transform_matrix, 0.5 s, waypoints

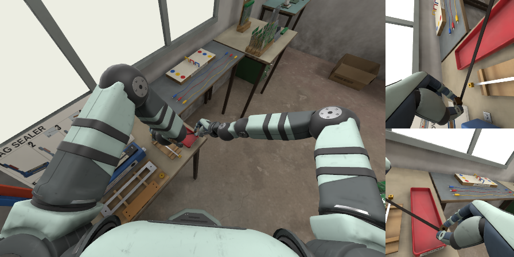R 518 16 119, -9 51 -86, 98 19 1, 3, tips 14 29 105, 13 51 105, 6 38 54, -8 35 49. L 482 214 118, -8 50 -86, -98 -18 -1, 5, tips 12 -25 104, 13 -47 106, 5 -37 55, -8 -35 49. Base. Head 4 57. Camera 125 4 758, 54 4 -84, 7 -100 0
right matrix: -0.164 0.983 -0.086 0.518 0.842 0.185 0.507 0.016 0.514 0.011 -0.857 0.119; gripper: 0.003; thumb: 0.014 0.029 0.105; index: 0.013 0.051 0.105; middle: 0.006 0.038 0.054; ring: -0.008 0.035 0.049
left matrix: 0.165 -0.983 -0.079 0.482 -0.849 -0.182 0.497 0.214 -0.503 -0.015 -0.864 0.118; gripper: 0.005; thumb: 0.012 -0.025 0.104; index: 0.013 -0.047 0.106; middle: 0.005 -0.037 0.055; ring: -0.008 -0.035 0.049
base: 0.000 0.000 0.000
head: 0.069 0.994

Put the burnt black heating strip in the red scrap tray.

right matrix: 0.052 0.998 0.040 0.523 0.859 -0.065 0.507 0.021 0.509 0.009 -0.861 0.112; gripper: 0.000; thumb: 0.015 0.035 0.103; index: 0.013 0.045 0.104; middle: 0.005 0.038 0.054; ring: -0.008 0.035 0.048
left matrix: -0.052 -0.998 0.043 0.538 -0.864 0.066 0.499 0.222 -0.500 -0.011 -0.866 0.111; gripper: 0.000; thumb: 0.013 -0.032 0.102; index: 0.015 -0.040 0.103; ring: -0.008 -0.035 0.048
head: 0.058 0.987
